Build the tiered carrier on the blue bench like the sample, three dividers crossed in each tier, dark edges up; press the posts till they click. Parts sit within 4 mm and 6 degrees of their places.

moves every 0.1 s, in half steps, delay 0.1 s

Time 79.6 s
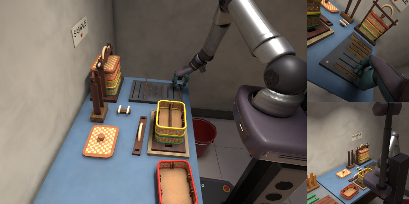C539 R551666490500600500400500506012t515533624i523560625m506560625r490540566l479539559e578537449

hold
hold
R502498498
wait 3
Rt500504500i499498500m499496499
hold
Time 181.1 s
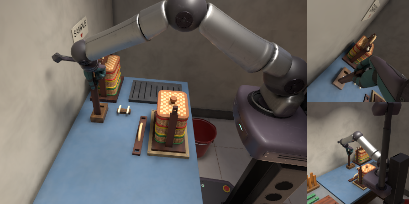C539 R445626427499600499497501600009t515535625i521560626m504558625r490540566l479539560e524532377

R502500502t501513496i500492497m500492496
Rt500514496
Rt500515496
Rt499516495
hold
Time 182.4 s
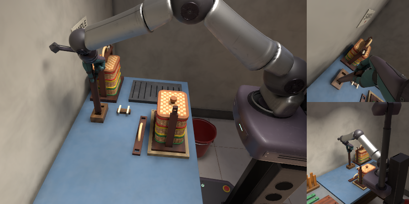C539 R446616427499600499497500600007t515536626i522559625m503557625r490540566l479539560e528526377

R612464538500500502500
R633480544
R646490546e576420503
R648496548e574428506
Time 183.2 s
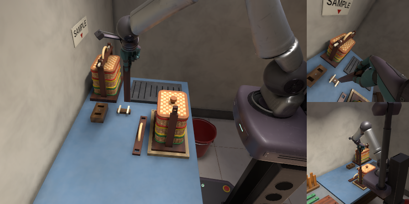C539 R486609440498600500497500600007t515536626i522559625m503557625r490540566l479539560e551500377

R650500547e563458503
R650502547e560464504
R648502546e556468505
R646510546e546476506
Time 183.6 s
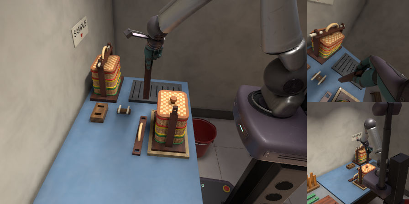C539 R506609447497600500498500600007t515536626i522559625m503557625r490540566l479539560e559495377

R637518541500500502500e527486505
R611534534e496502503
R581546523
R547548512
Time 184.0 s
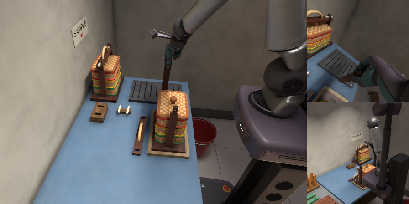C539 R528611453496600500498500600007t515536626i522559625m503557625r490540566l479539560e564492378

R523542506
R511526502
hold
hold
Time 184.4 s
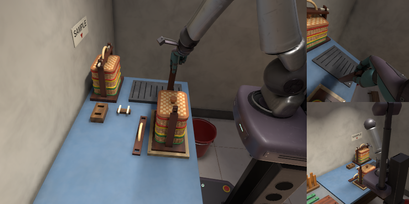C539 R533619455496600500498500600007t515536626i522559625m503557625r490540566l479539560e556497377

hold
hold
R500500500
hold
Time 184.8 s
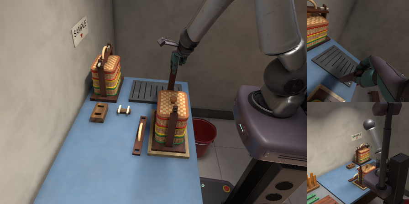C539 R534619455496600500498500600007t515536626i522559625m503557625r490540566l479539560e555497377

hold
hold
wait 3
R501498480498502498500
R499500460495502497500
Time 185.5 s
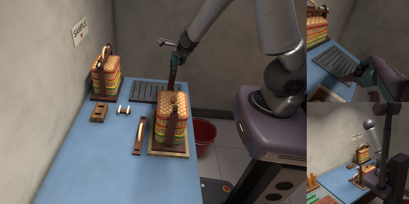C539 R533619455496600500498500600007t515536626i522559625m503557625r490540566l479539560e555497377

R498500440491504497500
R499500433491504497500
R499500433491502497500
R500500439
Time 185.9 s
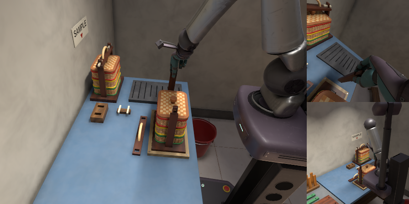C539 R533619446498600497500503600007t515536626i522559625m503557625r490540566l479539560e559495375

R499500445e519488482
R499500449e517492481
R501500457
R500500465
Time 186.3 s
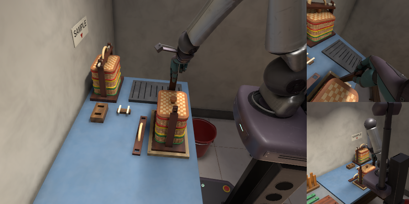C539 R532619437498600495500505600007t515536626i522559625m503557625r490540566l479539560e562493372

R502500477
hold
hold
hold
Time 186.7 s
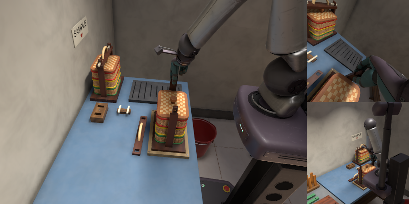C539 R532620434498600495500505600007t515536626i522559625m503557625r490540566l479539560e563492370

hold
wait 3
R502502500500500498500
R500504500
R500508500
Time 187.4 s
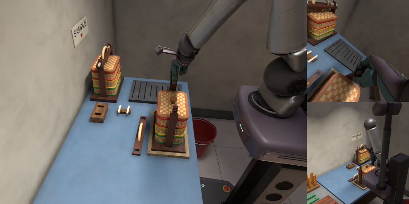C539 R532620433499600495500505600007t515536626i522559625m503557625r490540566l479539560e563493370

R500512500
R502514500
R502512500
R502508500
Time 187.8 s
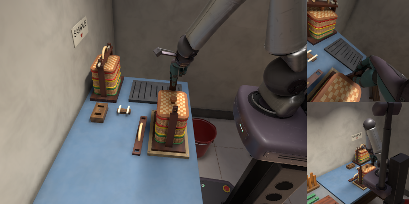C539 R532621433499600495500505600007t515536626i522559625m503557625r490540566l479539560e561494370

hold
hold
hold
R504506501t501512496i501497499m503498499
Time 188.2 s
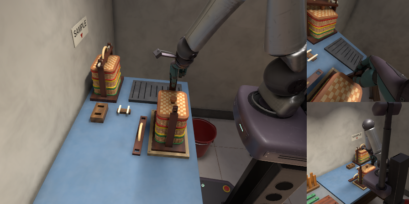C539 R532623433499600495500505600007t515536626i522559625m503557625r490540566l479539560e560495369

R504510501t503529488i500489496m502491496r500501498l500500498
R504516501t506543477i498481492m501483491r500500497
R502518502t506546472i496478489m499479487r500500497l501500497
R502520500r500500497
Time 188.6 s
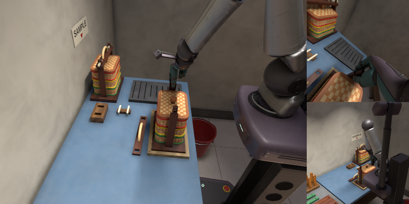C539 R532624433499600495500505600006t516538625i524559625m508559625r490540564l479539558e557496368

R502518500m496479488r500500497l501501497
R502516500i490480490m498480489r500500497
hold
Ri490482492m498481490r500500497l500500498
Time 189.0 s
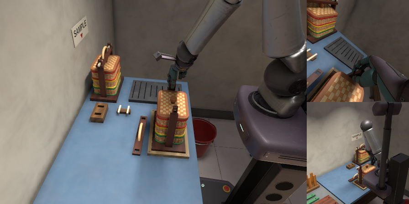C539 R532626434499600495501505600005t517537625i530557624m506557624r491540561l479540555e555497368

hold
hold
Ri496479491r499501498l500501498
Rt504536482i498484494m497485493r500501499l500501499
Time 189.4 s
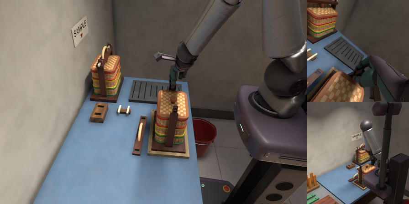C539 R532626433499600495500505600005t516538625i523559625m508558624r491540558l479540553e555497368

R500508502t501513496i499494498m499495498l500500501
R500504502t500499500i500501500m501501500r500499501l500499501
R502502502t500497500i500503500m502503500r500499501
R502498500t500496500i500505500m501505500
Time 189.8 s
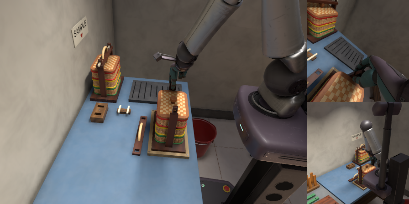C539 R532626433499600495500505600010t515535625i523560625m508560624r490540558l478540553e555498368

R502494500t500490499i500509500m500509500r500500503l500500502
Rt500492499i500505500m499505501r500500504l500500503
Rt500496499i500501500m499501501r500499503
Rr499501504
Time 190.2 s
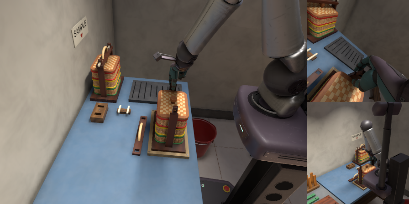C539 R532626433499600495500505600025t515527624i523567625m507567625r491540561l478540555e556497368

Rm499499500l500500502
Rr500501503
R502496502t500498500i500503500m500503500r500500502
R502474502l500500502
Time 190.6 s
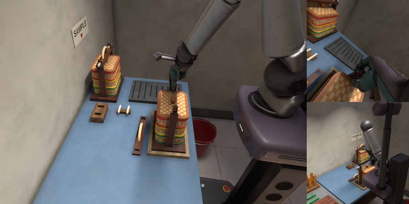C539 R532625433499600495500505600024t515527624i523566625m506566625r490540565l478540557e556497368

R502450500
R502424500t500499500m500501500l501500501
R504412499
R497416496498492500500l501499501
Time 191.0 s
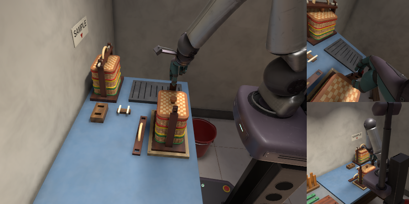C539 R532618433499600495500505600028t515525624i523569625m507569625r490540566l478540559e563492370

R488432490496482499500
R472462476494470499500
R457492463492460499500
R447518454491454497500
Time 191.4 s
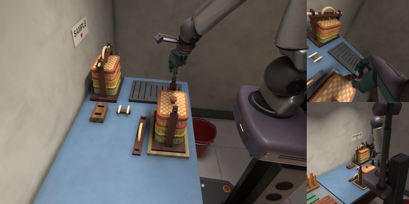C539 R528608430501600492487508599029t515525624i523569625m507569625r490540566l479539560e579486372

R443532453491450497500
R445542453491450497500
R445546455491448497500
R447548454491448497500
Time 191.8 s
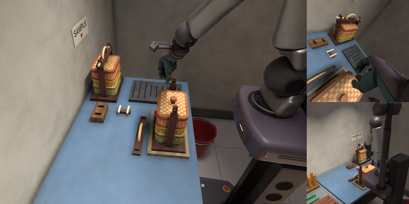C539 R519614423505599488461513591029t515525624i523569625m507569625r490540566l479539560e573488374

R448550456491450497500
R450552456491450495500
R450556458491450495500
R452558458493448495500
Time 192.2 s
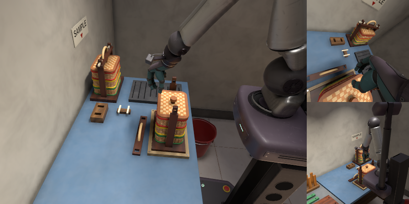C539 R511622416512598486438518576029t515525624i523569625m507569625r490540566l479539560e565492379

R454560459493448495500
R457562461493448495500
R459566464493450493500
R462568468495450493500
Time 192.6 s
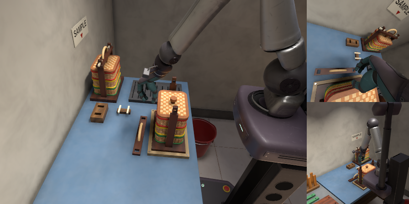C539 R505630410518598487422522558029t515525624i523569625m507569625r490540566l479539560e559496385

R466572469495450493500
R471576473497450492500
R476578478497450492500
R483580483497450492500
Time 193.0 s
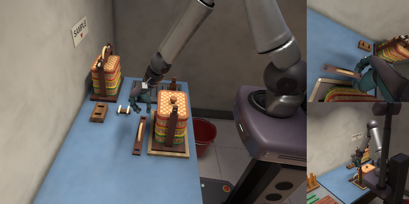C539 R499642406526596491410527534029t515525624i523569625m507569625r490540566l479539560e551504396

R488580488497454494500
R495568493497466496500
R499550496
R502530500
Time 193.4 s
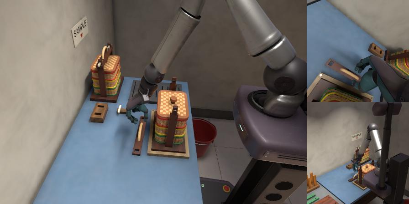C539 R497654404531595496406531512029t515525624i523569625m507569625r490540566l479539560e545515406

hold
hold
hold
hold
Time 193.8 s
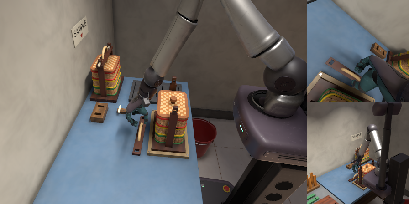C539 R497657404531595496405531510029t515525624i523569625m507569625r490540566l479539560e542518407

R502510498
R502522498
R502530498
R500532500
R500528500
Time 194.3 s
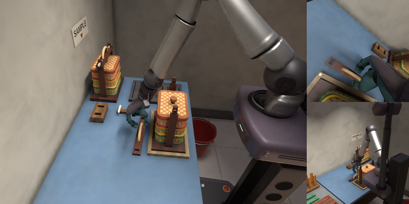C539 R497659404531595496406531510029t515525624i523569625m507569625r490540566l479539560e540520405

R502522500
R502512500500500502500
hold
hold
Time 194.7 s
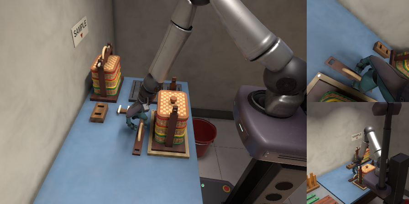C539 R497663404531595496405531510029t515525624i523569625m507569625r490540566l479539560e537522403

R502500500
hold
hold
Rt499504501i499497500m498497501
hold
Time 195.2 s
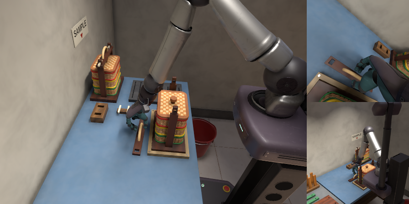C539 R497664404530595496405530510029t515525624i523569625m507569625r490540566l479539560e536523402

Rt500505501i499497500m498496500
Rt501507500i499497500m499495499
Rt501508499i500497500m499495499
Rt501509499i500497500m500495499
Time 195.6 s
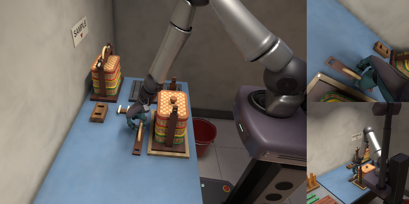C539 R497664404530595496405530510019t515531625i522565625m504564626r490540566l479539560e536523402

Rt501509499i500497500m500495499
Rt501510498i500497500m500495499
Rt501512497i500497500m500495498
Rt500511497i499497500
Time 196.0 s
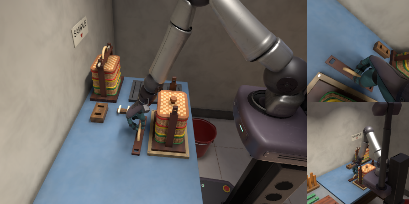C539 R497664404530595496405530510009t516537625i522562625m504561626r490540566l479539560e536523402

Rt499510497
Rt498508497
Rt498506498i499496499
Rt498505498
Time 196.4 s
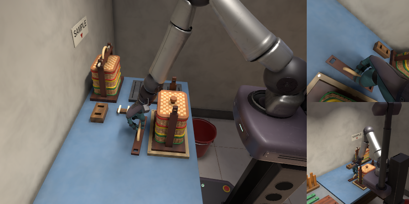C539 R497664404530595496405530510008t515538625i521562626m503561625r490540566l479539560e536523402

R502496500
R502474500
R502444500
R504408501502498500500e578440552
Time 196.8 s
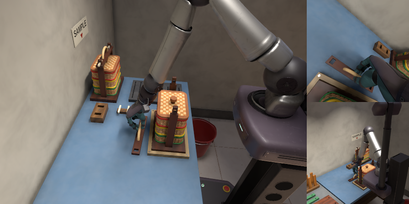C539 R497662404530595496405530510009t514537625i521561626m503560625r490540566l479539560e538520403

R508380501
R513362502502496502500
R521356503
R529356503500496502500
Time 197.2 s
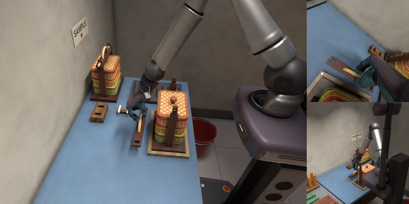C539 R498647404530595497405530510009t514537625i521561626m503560625r490540566l479539560e550512410

R537358504
R546360506500496500500e638438511
R556364507500496500500e639442496
R566370509500496500500e643446479
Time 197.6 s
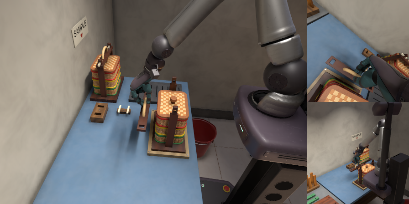C539 R504622405529596499405529508009t514537625i521561626m503560625r490540566l479539560e577498413

R579376511500496500500e643448459
R585388512500496500500e637450434
R589398511e621450402
R581422508500498500500e592458389
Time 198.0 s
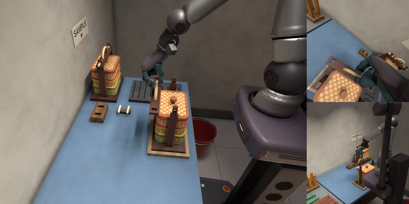C539 R514604406528596500404528507009t514537625i521561626m503560625r490540566l479539560e594491408

R568444507500498500500e562466390
R556460505e538474392
R548478506500498500500e518482406
R541504505e507490444
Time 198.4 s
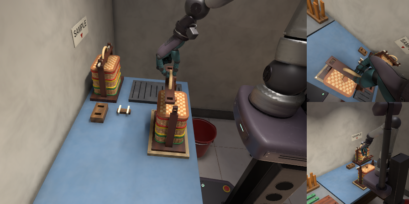C539 R525594407528596501404528506009t514537625i521561626m503560625r490540566l479539560e607485390

R533528504e500498490
R521536504e497504521
R511534504e495506531
R505522503e494504523
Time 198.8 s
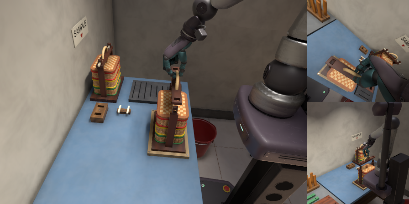C539 R531596408528596501404528505009t514537625i521561626m503560625r490540566l479539560e608484385

Re496502513
hold
hold
hold
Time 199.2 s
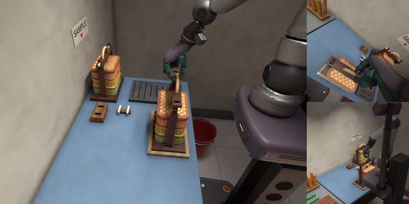C539 R531599408528596501404528505009t514537625i521561626m503560625r490540566l479539560e607485388

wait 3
R500502498498500502500
R497506496497500505500
R499510496
R500514498496500503500
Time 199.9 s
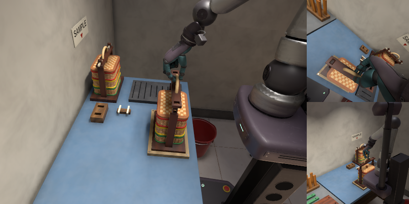C539 R531599408527596500404527505009t514537625i521561626m503560625r490540566l479539560e607485389

R500520500
R500524500
R500528500
R502532500
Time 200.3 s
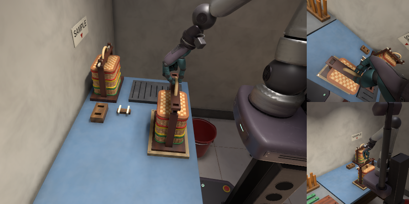C539 R531603408526596499404526505008t514537625i521561626m503560625r490540566l479539560e606486394

R502534500
R502534500
R502530500
R502524500
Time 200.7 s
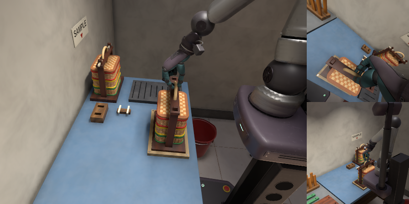C539 R531608408526596498404526505009t514537625i521561626m503560625r490540566l479539560e603487398

R502516500
hold
hold
hold
